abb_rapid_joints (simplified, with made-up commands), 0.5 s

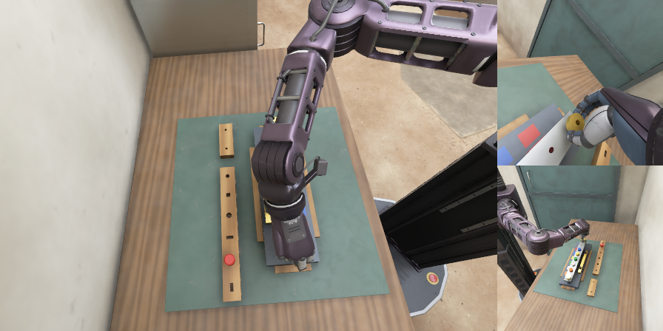R joints 83 65 -97 102 111 -49 -48, 465 -200 86, 2 0 -100, 29 96 1, 24, tips 13 19 105, 20 56 105, 6 56 106, -8 35 48, -18 34 43. Torso joints 696. Base. Camera 574 -167 599, -24 -40 -89, -82 56 -3
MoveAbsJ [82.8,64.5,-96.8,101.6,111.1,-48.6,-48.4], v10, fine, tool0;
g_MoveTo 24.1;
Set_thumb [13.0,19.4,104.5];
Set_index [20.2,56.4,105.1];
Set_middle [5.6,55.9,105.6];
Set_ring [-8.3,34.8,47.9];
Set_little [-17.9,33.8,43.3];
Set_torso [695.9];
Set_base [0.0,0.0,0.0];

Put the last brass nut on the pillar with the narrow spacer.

MoveAbsJ [87.4,68.2,-104.7,112.7,83.1,-36.9,-2.7], v100, fine, tool0;
g_MoveTo 8.9;
Set_thumb [15.0,32.4,101.5];
Set_index [19.3,51.0,104.2];
Set_middle [4.7,47.9,102.6];
Set_ring [-8.3,35.8,46.9];
Set_little [-17.9,34.8,43.3];
Set_base [0.1,0.1,0.0];
